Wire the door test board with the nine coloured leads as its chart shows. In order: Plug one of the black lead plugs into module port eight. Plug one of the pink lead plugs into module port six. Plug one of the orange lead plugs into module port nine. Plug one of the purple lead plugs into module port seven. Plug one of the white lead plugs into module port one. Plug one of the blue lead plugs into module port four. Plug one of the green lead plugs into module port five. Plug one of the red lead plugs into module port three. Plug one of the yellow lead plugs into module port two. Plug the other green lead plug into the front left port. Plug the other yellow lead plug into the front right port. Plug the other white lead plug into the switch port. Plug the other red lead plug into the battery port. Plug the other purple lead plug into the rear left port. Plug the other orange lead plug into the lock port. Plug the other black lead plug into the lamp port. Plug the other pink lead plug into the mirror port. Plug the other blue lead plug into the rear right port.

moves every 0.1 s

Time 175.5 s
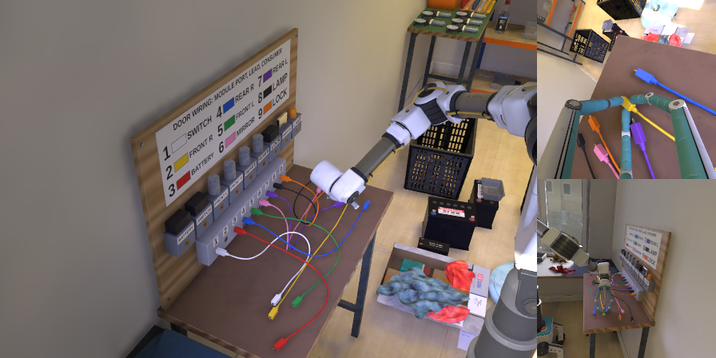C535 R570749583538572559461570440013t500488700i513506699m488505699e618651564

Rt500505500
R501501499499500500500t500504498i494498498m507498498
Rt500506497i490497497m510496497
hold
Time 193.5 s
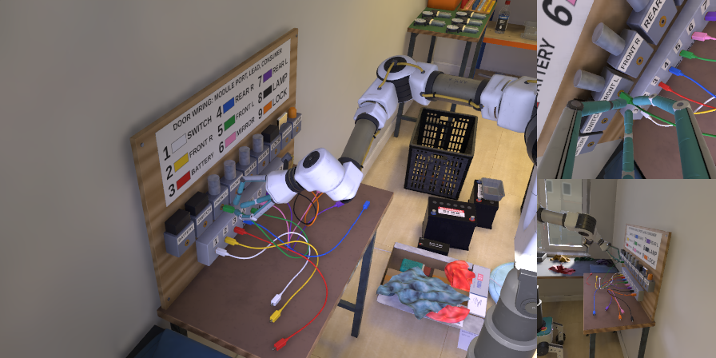C535 R481697507432563536556577470016t500492697i514512699m487512699e585627549

Rt500493502m499497500
Rt500496501i499498500
hold
Rt500501501i498498500m501498500
R502502499500500499500t500503501i496497500m503497500
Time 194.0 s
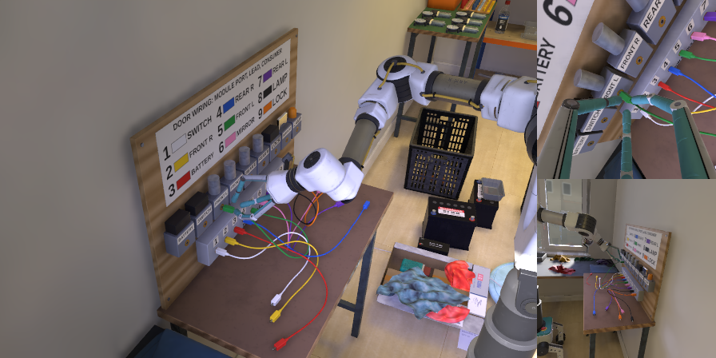C535 R481697506432563536556577470019t500485699i513508699m486508699e585626549

R503504500t500504500i496497500m504498500
R502506500t500505500i496497500m504498500
R500506501500500499500t500505500i496497500m504498500
R498505500t500505500i496497500m504498500
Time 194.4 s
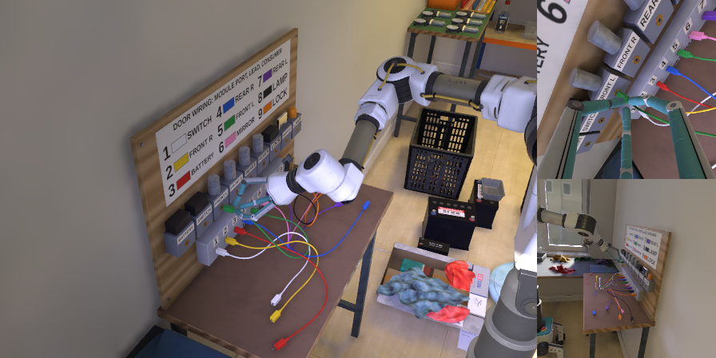C535 R481699507432564536557577470007t500491700i508505700m491505699e585627549

R497504500t500505500i496498500m504498500
R497504500t500505500i495498500m504498500
R497504500i496498500m504498500
R497503500t500502499i498499499m501499500
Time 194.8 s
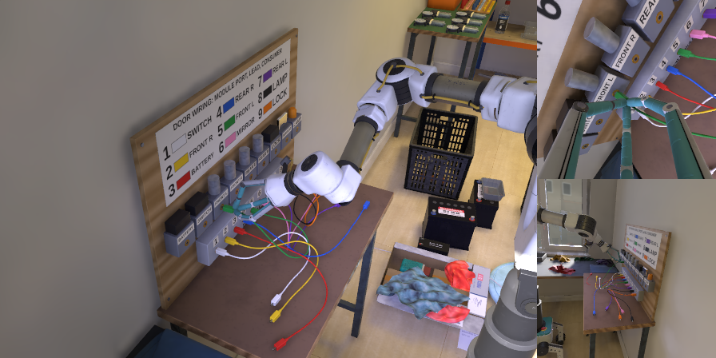C535 R480700507433565536557576470000t500495700i505504700m494504700e585628548

R496502500t500510496i489493494m510493495
R496500501t500523489i472483484m527484485
R495499501t500536481i457475472m542475473
R495497502t500540478i452471466m547472467
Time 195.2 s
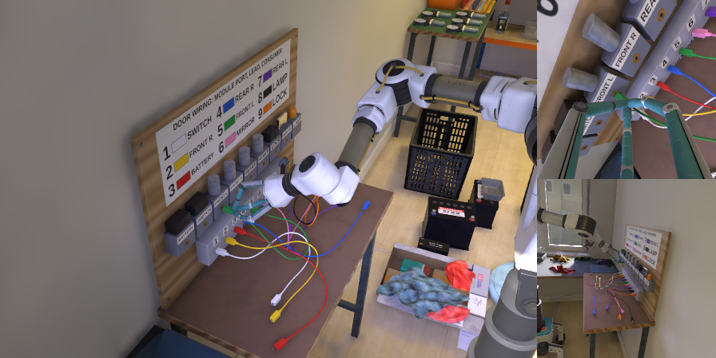C535 R479701508433565536557576470000t500498698i504504699m496504699e585628548

R494496503t500538479
R493494504
R491493505
R490493505
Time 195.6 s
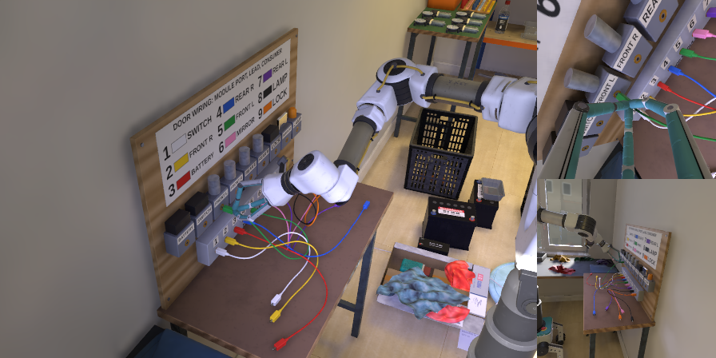C535 R479701508433565535558576470000t500501697i503506699m497507699e585628548

R489493506
R489494506t500534481
R488496506
Rm545468467
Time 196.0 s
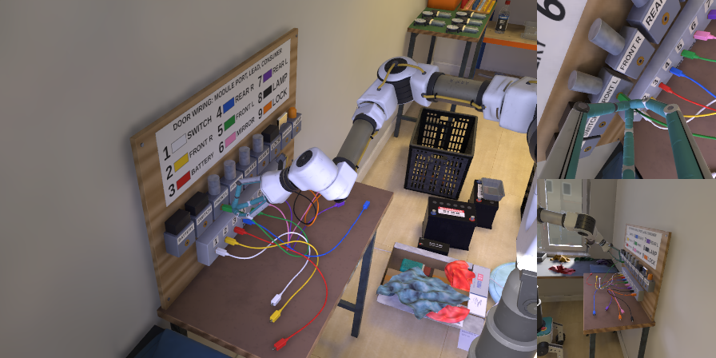C535 R478699508433565535558576470000t500502696i503507699m497507699e584627548

hold
hold
hold
R497498503t500532482i454468467m545469468
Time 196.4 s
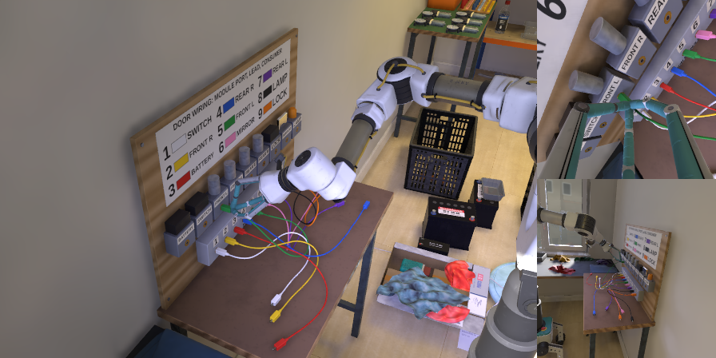C535 R477699508433566535558576470000t500502696i503507699m497507699e584627547

R501496501t500521489i466475478m533475479
R507488497501499501500t500498499i491489493m509490494
R514478492500497500500t500482503i510500500m490501500
R525471484500490499500t500483503i512503501m489504501
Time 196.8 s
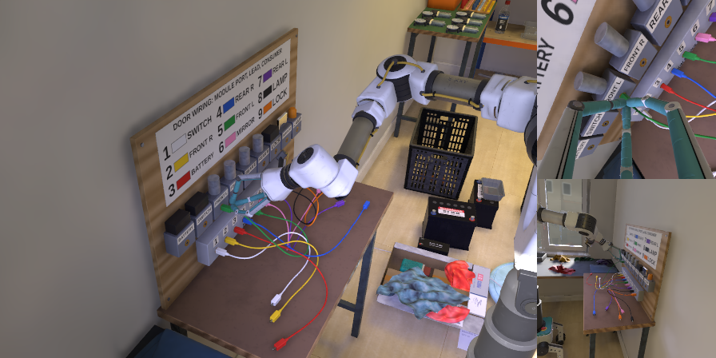C535 R479696508432565534558576471005t500490698i507504698m492505698e585626549

R535471476499484499500i510506501
R537477473500479499500m495503501
R534485472500476499500
R527494473500475499500e527490522
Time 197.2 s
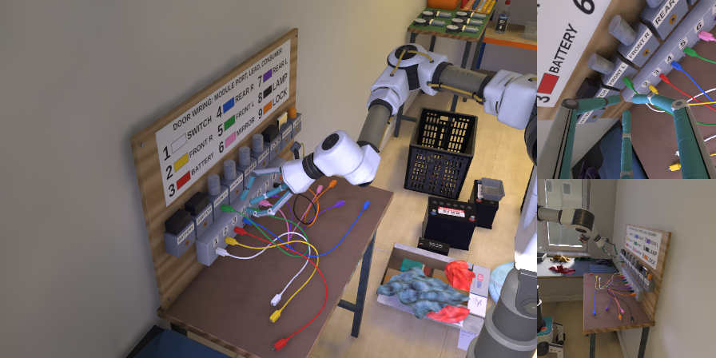C535 R489690499427566519564575484023t500482700i515509699m485509700e593621556

R521501474500474498500
R515508475500474498500
R511512476500474498500
R509515477500475498500
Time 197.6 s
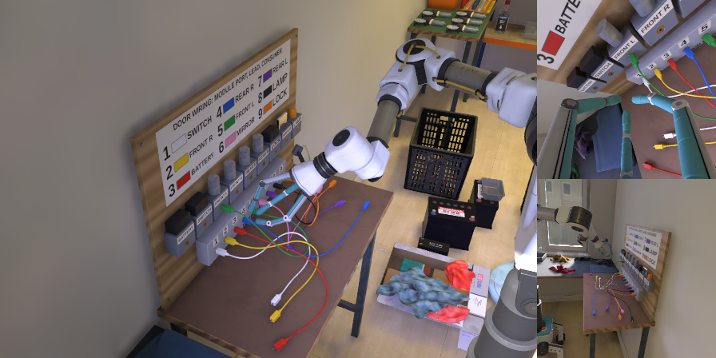C535 R494692490426568499568574503023t500482700i515509699m485509700e599620561

R507515477499475499500
R507515477499475499500
R506515477500474499500
R506515477500474499500
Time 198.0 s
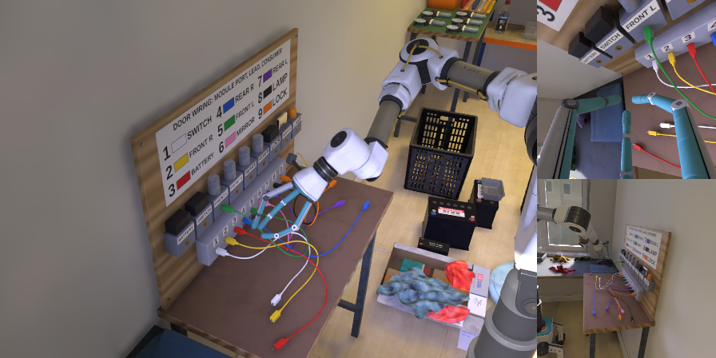C535 R496697482430569479565573520023t500482700i515509699m485509700e602620563

R506515477501474499500
R506516476500475498500
R506516476501475498500
R505515476500475498500
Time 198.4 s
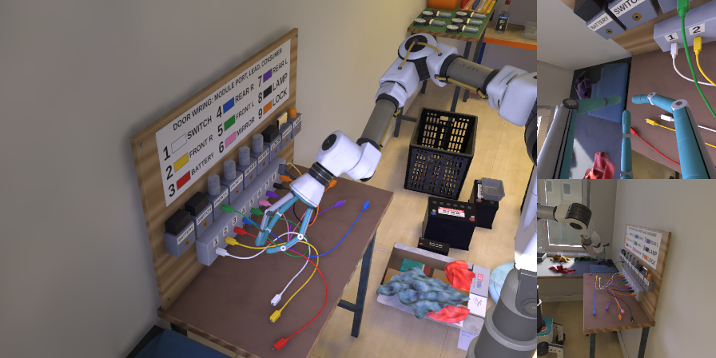C535 R498703474440570462559572538023t500482700i515509699m485509700e601617562

R505516477501475499500
R504519478500474499500
R504525480501474499500
R502537485501475499500
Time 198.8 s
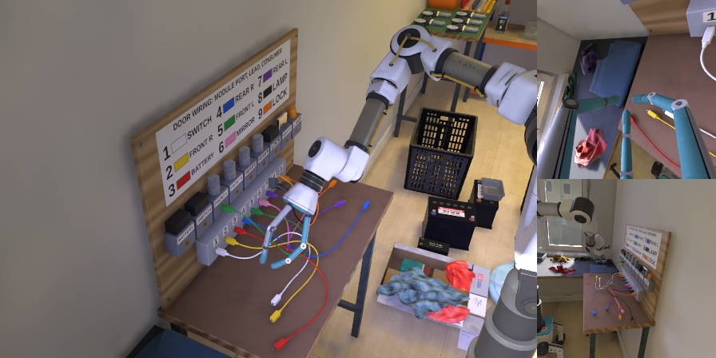C535 R500708467451570449548571551023t500482700i515509699m485509700e594610556

R501548489501476499500
R500557494501478499500
R499559497501480499500
R500551499501484500500e476531476
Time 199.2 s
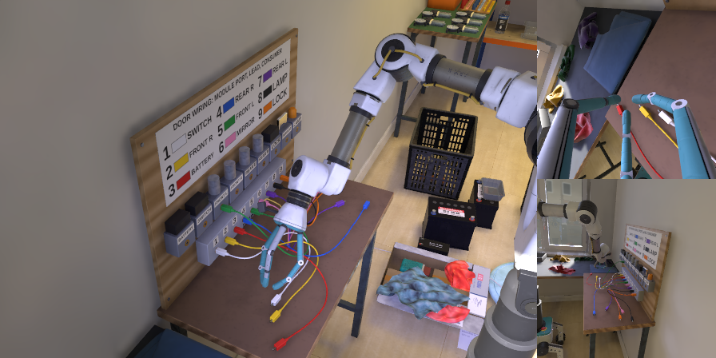C535 R501727464467572438534570563023t500482700i515509699m485509700e582611546

R501540499501488500500e484530483
R502524499501492500500e493523492
R501512499e497514496
Re499505498
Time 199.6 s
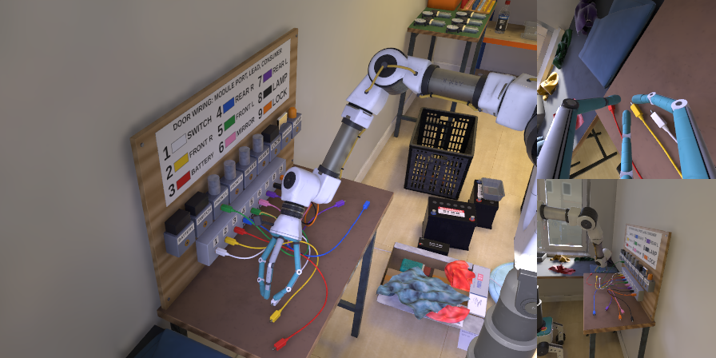C535 R501735464473572436528569566023t500482700i515509699m485509700e579619542

hold
hold
hold
R503505496500504500500
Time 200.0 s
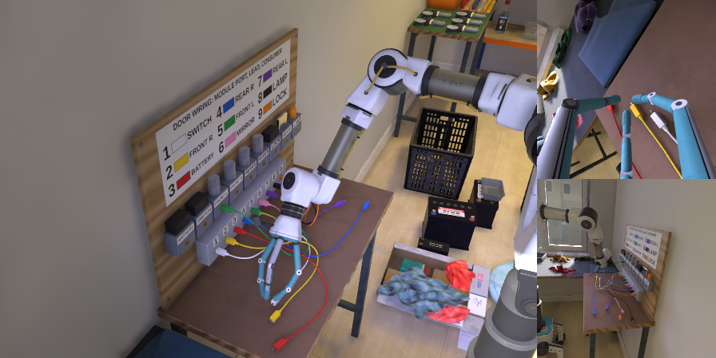C535 R501735464473572436528569566023t500482700i515509699m485509700e578619542

R506512492500507500500
R510520488500510500500
R510524487500512500500
R510526488500510500500
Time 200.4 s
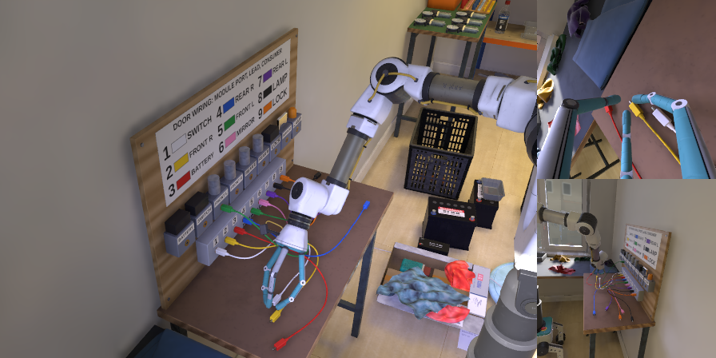C535 R503741461467572439535569563023t500482700i515509699m485509700e581626545

R507525491500508500500
R505521494
R504516496
R505510501
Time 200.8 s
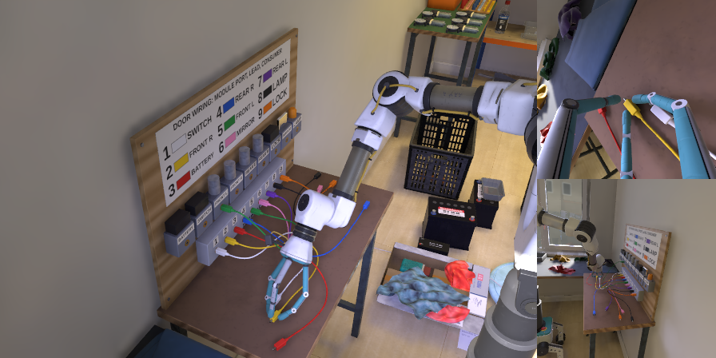C535 R504748459464572441538569561023t500482700i515509699m485509700e585636546

R506505505t500504500i498499501m502498500
R506503506t500506500i496498501m504497500
Rt500506500i496498500m504497500
R503502501t500506500i495497500m505498500
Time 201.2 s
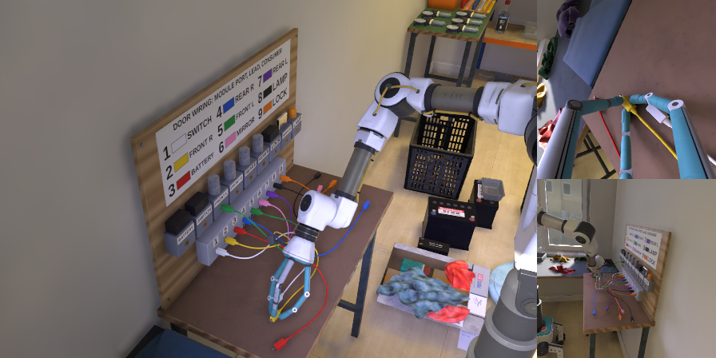C535 R506749461464572441538569561014t500488700i513506700m487506700e586637547

R501502499t500506500i498500500m501500500
Rt500504498i494498498m505498498
Rt500511495i484493493m515493494
Rt500509496i487495495m513494495
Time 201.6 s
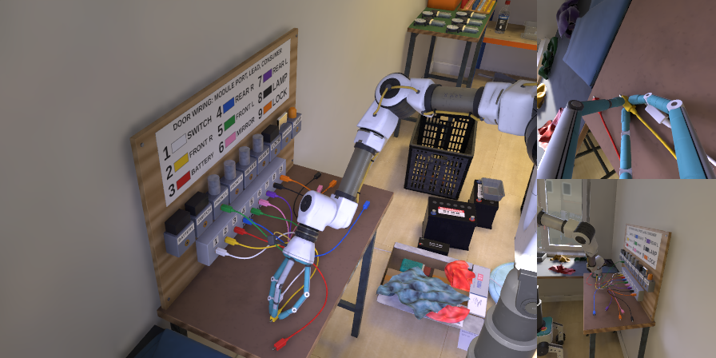C535 R506749461464572441538570561010t500490699i511504699m489505699e586638547

Rt500510496i487495495m513494495
Rt500511496i485494494m514494494
Ri484494494m516493494
Rt500512496i482493493m517492493
Rt500513495i481492492m518492492
R501499499t500514495i479491492m520491492
R502489499500501500500t500515495i478491491m521490492
R502475499500503500500t500515495i476490490m522489491
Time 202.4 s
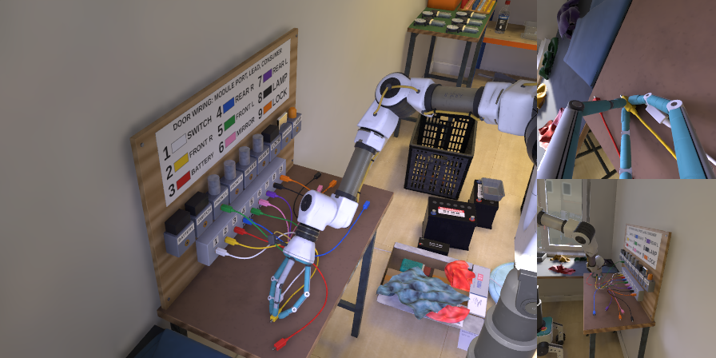C535 R506748461463572441538570561007t500494698i511505699m489505699e587638548

R503456500500507500500t500514495i475489489m524489489
R504440501500512501500t500508497i480491491m520491491
R506431504499516501500e529473530
R509429507499519501500
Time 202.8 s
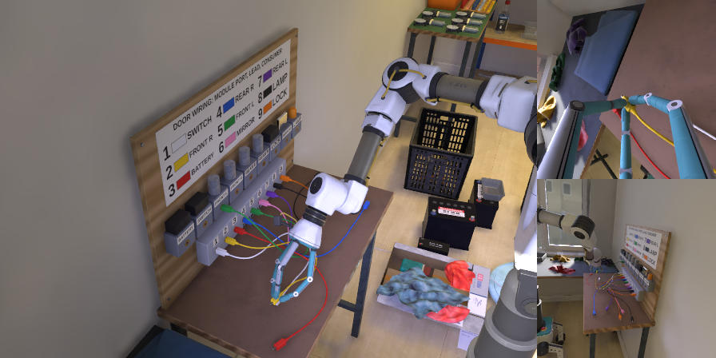C535 R507731462456571446545570555007t500494698i511505699m489505699e592630554

R513436512499522501500i479492491m520492491
R516445517499523502500
R519458523499525502500
R520467527499525502500
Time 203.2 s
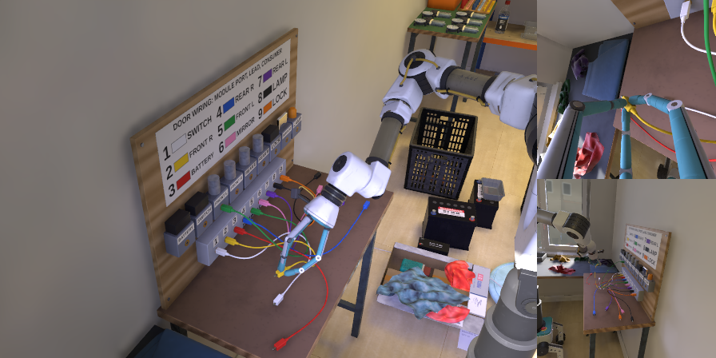C535 R510716468444570456555571544007t500494698i511505699m489505699e604628563

R521473530499525502500m521492491
R521477530499525502500
R521478530499526502500
R521478530499526502500t500507498i478493491m521493492
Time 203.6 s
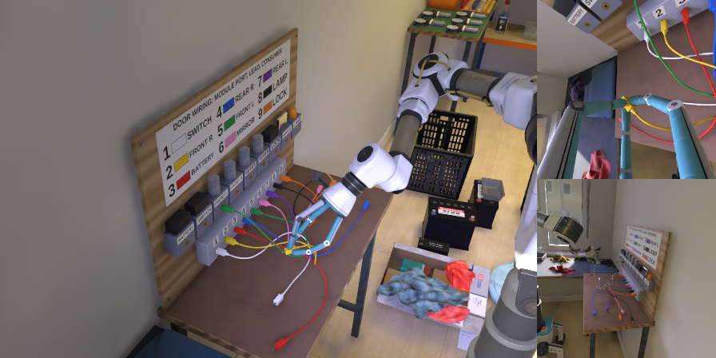C535 R516708480432568474564573524007t500494698i511505699m490505699e615632568

R521479529499526502500
R520479530500525502500
R515480530500525503500
R508482531500525503500
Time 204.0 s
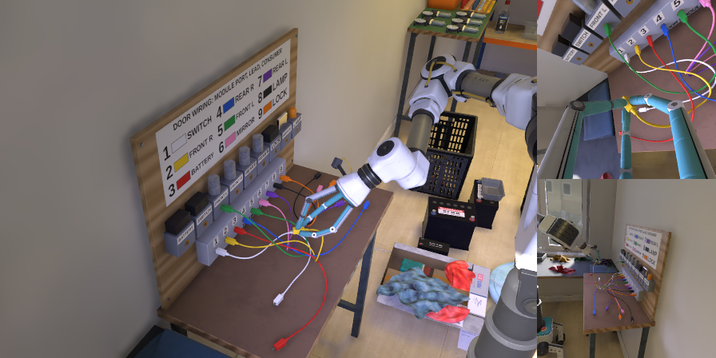C535 R521701491426567493566575506007t500494698i511505699m489506699e622634570

R497486533500526502500i477493491m522493491
R485489535501526502500
R470493537501526502500
R458497538501526502500
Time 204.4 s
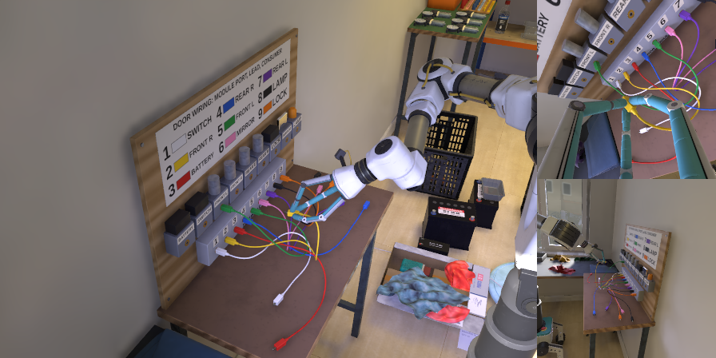C535 R516698504425565514564576488007t500494698i511505699m489506699e619636569

R449500539501524502500
R445501539501522502500
R444503538501519502500t500506498i476493490m523493490e469500484
R446503535501515501500
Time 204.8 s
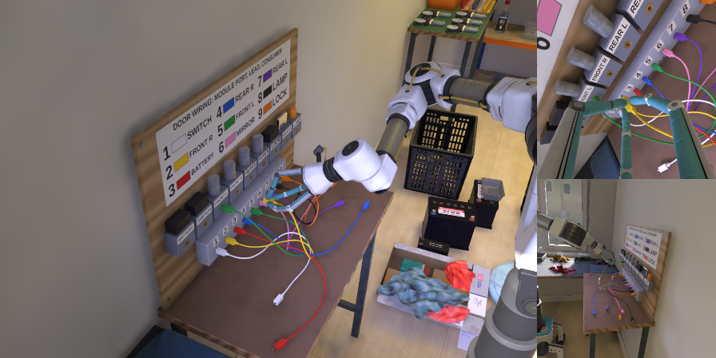C535 R500699517429564531558577474007t500494698i511505699m490506699e609637564

R454503528501510501500t500505498
R465503519t500508498i473492489m526492489
R480502511t500510497i471491487m528491488
Rt500505499i476493490m524493490
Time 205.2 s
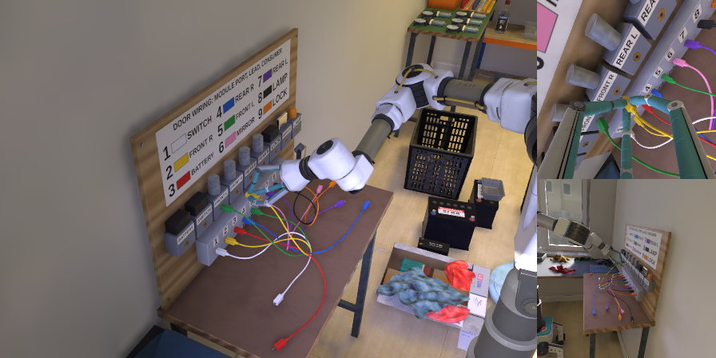C535 R489700524431563536556577471007t500495698i511506699m490506699e602637560

R497499501i476494490
Ri475493490
hold
hold
R498499500500497500500
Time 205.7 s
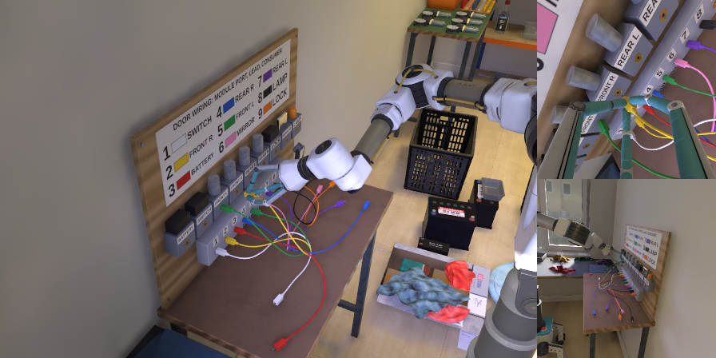C535 R488700525431563536556578471007t500494698i511506699m490506699e602637560

R496499502500494500500
R496499503500494500500
R497499502
R496499501t500504499i474493489m525493490
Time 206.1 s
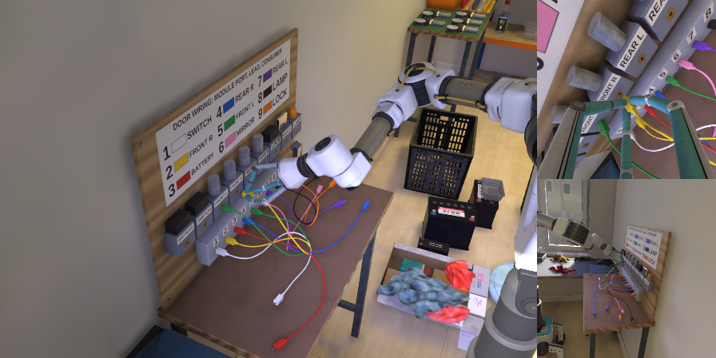C535 R487701525429563532558578474007t500494698i511506699m490506699e604636562

R493499502
R492498503
R492498503
R493498502
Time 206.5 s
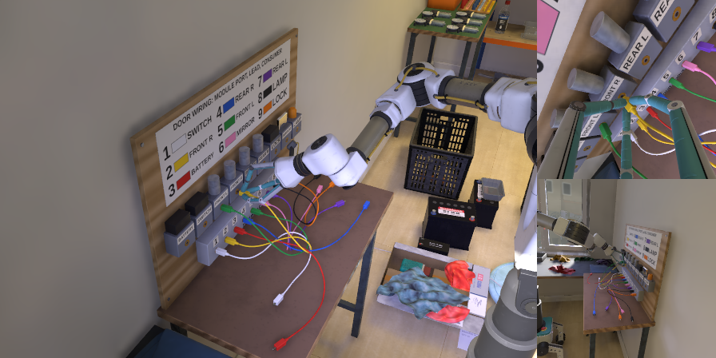C535 R485701526429563532558578474007t500494699i511506699m490506699e603636561

R494498501
R495498502500500500500m527493489
Rt500506497i472491487m529492487
Rt500508497i470490486m531490486
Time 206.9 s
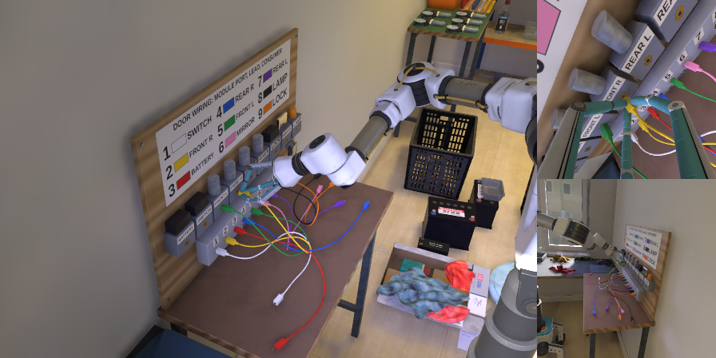C535 R484701527429563531558577474007t500496697i511507699m490507699e603636561

Rt500508497i469490486m530490486
Rm530490486
R498499501
Rt500506498m531490486
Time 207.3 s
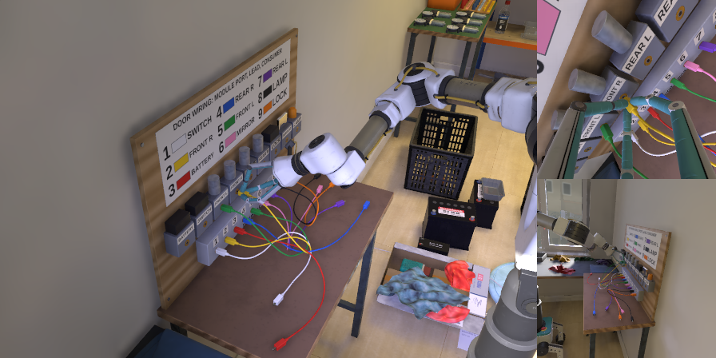C535 R484701527429564531558577474006t500497697i510508699m490508699e603636561

R497499502
R496498503
R495498503m531490486
R494498504t500505498i469489486
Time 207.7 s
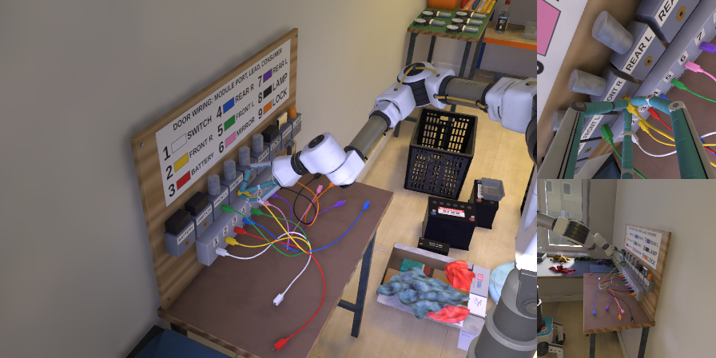C535 R483701527430564531558577474007t500497697i511508699m490508699e603636561

R493498504
Rt500504499
hold
Ri468488486
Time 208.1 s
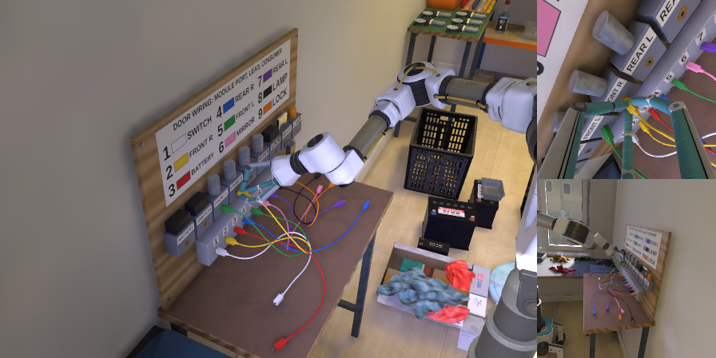C535 R483701527430564531558577474007t500498697i510509699m490510699e602636561

hold
hold
R498498502t500501500i483494494m517494494
R501497500t500499500i500499500m501500500
R508493497500502501500i501500500m499500500
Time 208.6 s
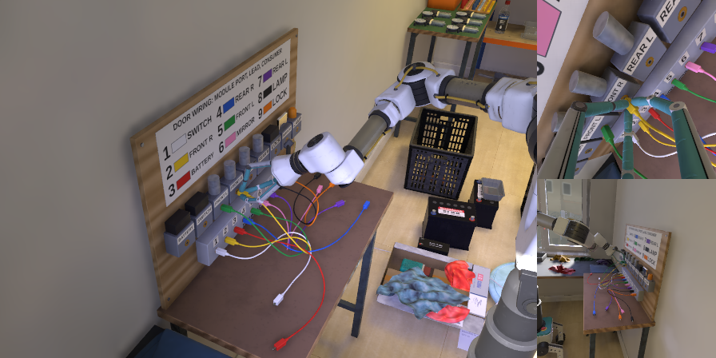C535 R483700527430564531558577474008t500498697i511510699m489510699e602635561

R515488492500503500500i500499500m501499500
R521487488500505500500t500499500i500500499m501500500
R523489486500506500500t500498500m500501499
R518494489t500492501i503502500m497501500
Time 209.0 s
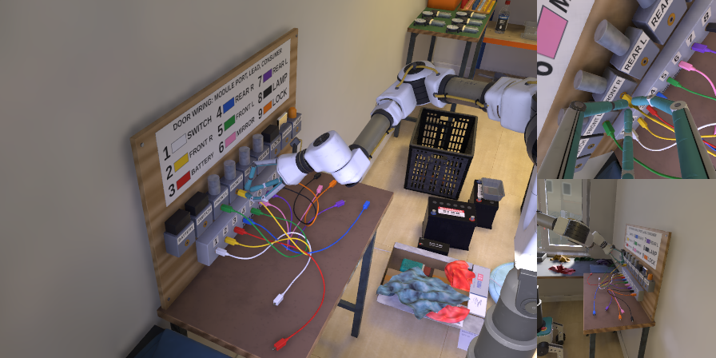C535 R488697525431564534557577472010t500496697i512510699m489510699e603635561

R510497493t500490502i502500501m497499500
Rt500491502i501498501m499498500
Rt500495501m500498500
Rt500497501
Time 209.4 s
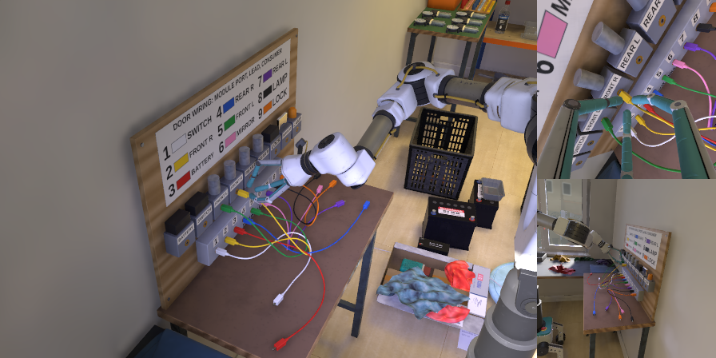C535 R490697524432564536556577470019t500485699i514509700m486509699e603635561

Rm500499500
Rt500502500i497498499m502498500
R502503498501500499500t500505500i495497500m504497500
R502507498t500505500
R501508499t500505500i496497500m504498500
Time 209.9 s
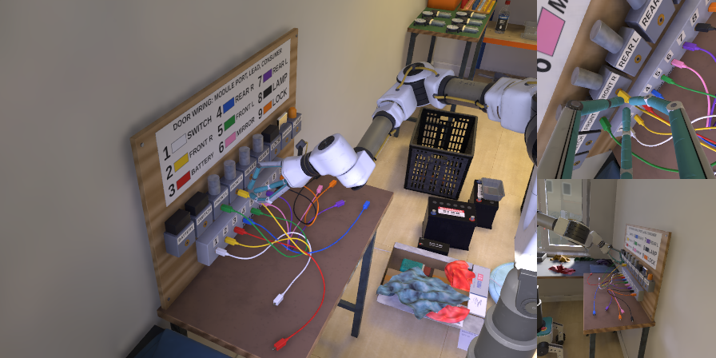C535 R491698524432564536557577471009t500489699i509506700m490506699e603636561

R498507500t500505500i496497500m504498500
R497505500t500505500i496497500m504498500
R497505500t500505500i496497500m504498500
R497505500t500504500i496498500m504497500
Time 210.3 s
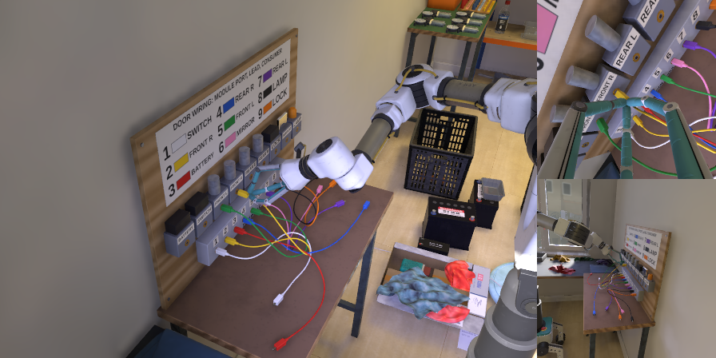C535 R490700524432564536557577471000t500494700i506503700m494504700e602637560

R497504501m504497500
R497503501t500506498i493496497m506496498
R496501501t500512495i485491493m514492493
R496500500t500526487i468481481m531482482
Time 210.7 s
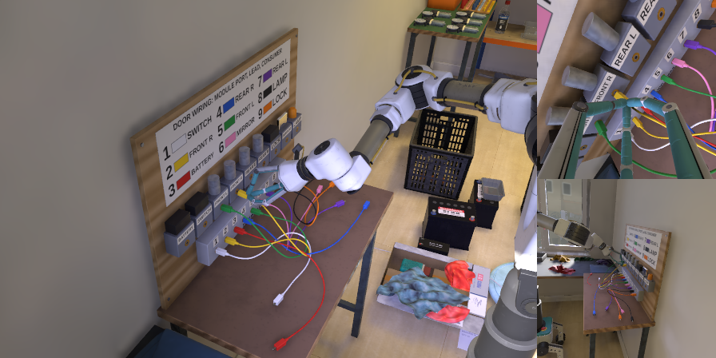C535 R488702525432564536557577471000t500496699i504503700m496503700e602637560

R496498500t500539479i453472467m546473468
R495496501t500539478i451471465m547472466
R494495503i452470466
R493493504t500533482i456472469m543473470
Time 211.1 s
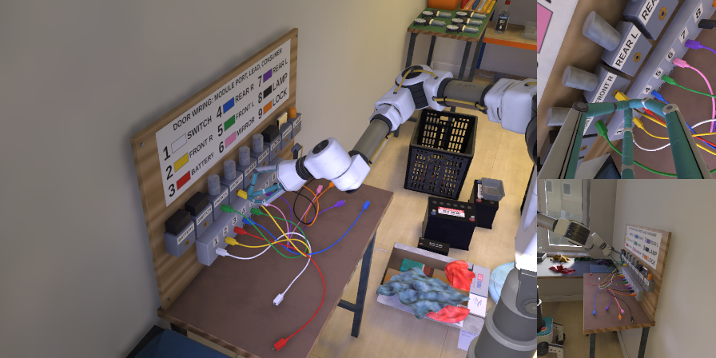C535 R488702525433565536558576471000t500501696i503506700m497506699e602637560

R492491505i455470468m544471469
R490490506t500533483i454469467m545470468e499493501
R489491507t500533482i453468466m546469467e499493501
R489493507t500534482i452468465m546469466
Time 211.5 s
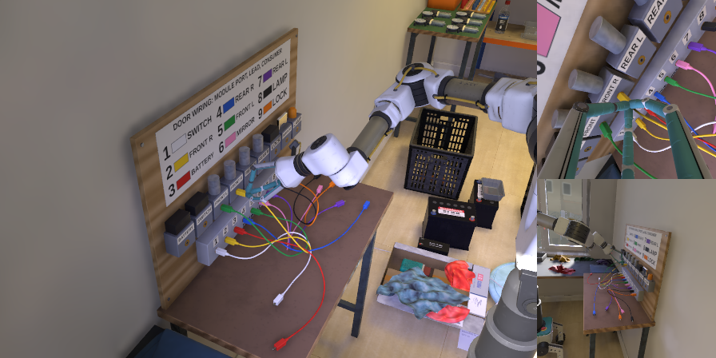C535 R487700526433565536558576471000t500501696i503506700m496506699e601636560

hold
R492497506
Rm547468466
Rt500532482
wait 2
R497498503t500528485i457469469m542470470
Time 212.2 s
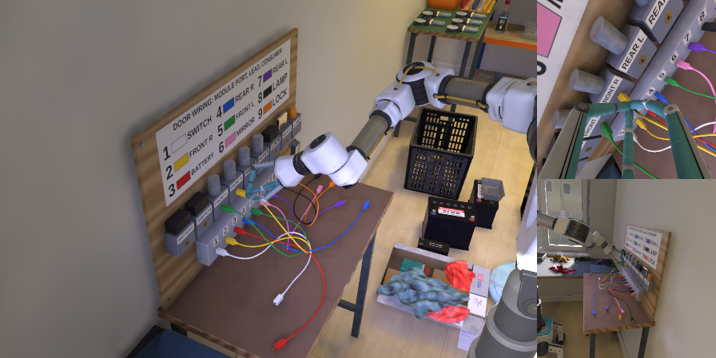C535 R486699526433565535558576471000t500503696i502508700m496507699e601635560

R501496500t500509495i478481486m523482486
R507489496500499501500t500488502i503496497m498496497
R513479491500497500500t500480504i513502500m489502500
R525472482500491499500t500485503
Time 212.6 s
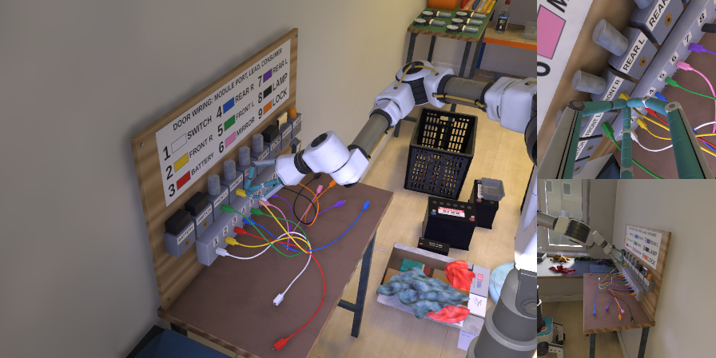C535 R487697525432565535558576471004t500491698i507504698m493504698e602634561

R536471473500484499500
R538478468500479499500
R533486467499476499500i501500500
R524497468499475498500
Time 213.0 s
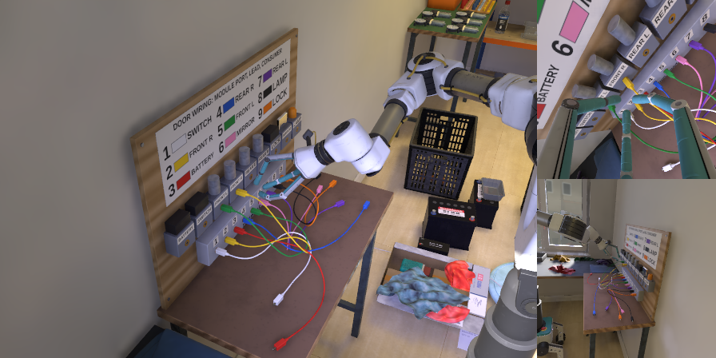C535 R497690516428566522563575482022t500483700i515509700m485509699e611630566

R515504470500474498500
R509511471500474498500
R506514471500474498500
R504516472500475498500
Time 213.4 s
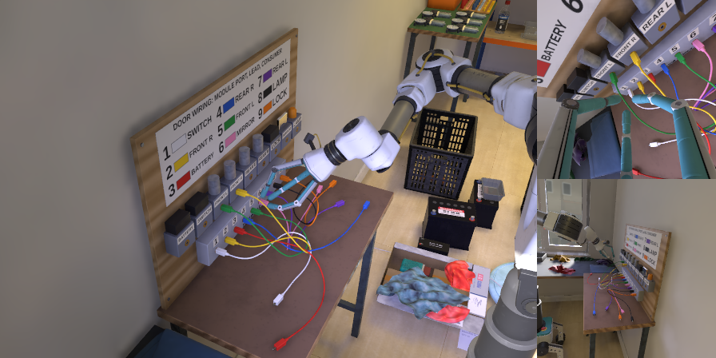C535 R501692507426567504567574498022t500482700i516509700m485509699e617629569

R503516472500475499500e508496504
R502517472500475499500e503493502
R501517472500474498500e499490501
R501517472500474498500e495490499
